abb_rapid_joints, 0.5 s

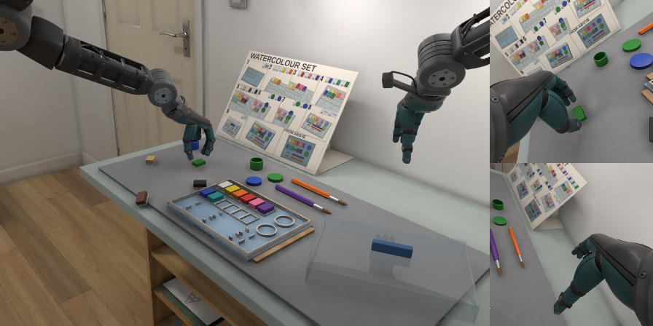R joints 3 84 -66 130 -14 -42 91, 286 -309 179, -1 0 -100, 99 14 -1, 96, tips 15 -12 123, 21 106 124, 4 106 125, -13 107 122. L joints -1 43 -46 96 10 -31 30, 382 201 48, -1 0 -100, -91 42 1, 36, tips 15 -21 124, 24 -72 125, 6 -72 125, -10 -40 66. Torso joints 557. Base. Camera -618 -257 507, 87 28 -41, 32 -95 3
T_ROB_R: MoveAbsJ [3.0,83.9,-65.8,130.2,-13.8,-41.5,90.8], vmax, fine, tool0;
T_ROB_R: g_MoveTo 96.0;
T_ROB_R: Set_thumb [15.0,-12.0,123.1];
T_ROB_R: Set_index [21.1,105.6,124.2];
T_ROB_R: Set_middle [4.0,106.3,125.3];
T_ROB_R: Set_ring [-12.5,106.7,121.6];
T_ROB_L: MoveAbsJ [-1.4,42.6,-46.2,96.4,10.5,-31.2,30.1], vmax, fine, tool0;
T_ROB_L: g_MoveTo 36.5;
T_ROB_L: Set_thumb [15.0,-21.0,124.1];
T_ROB_L: Set_index [23.6,-72.4,125.3];
T_ROB_L: Set_middle [6.3,-72.5,125.1];
T_ROB_L: Set_ring [-9.8,-40.5,65.7];
Set_torso [556.8];
Set_base [0.0,0.0,0.0];

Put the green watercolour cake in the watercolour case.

T_ROB_L: MoveAbsJ [-1.2,40.5,-46.6,92.5,9.4,-28.9,29.7], vmax, fine, tool0;
T_ROB_L: Set_thumb [15.1,-20.7,124.1];
T_ROB_L: Set_index [23.6,-71.7,125.3];
T_ROB_L: Set_middle [6.2,-71.8,125.0];
T_ROB_L: Set_ring [-9.8,-39.7,65.3];
Set_base [0.0,0.1,0.0];
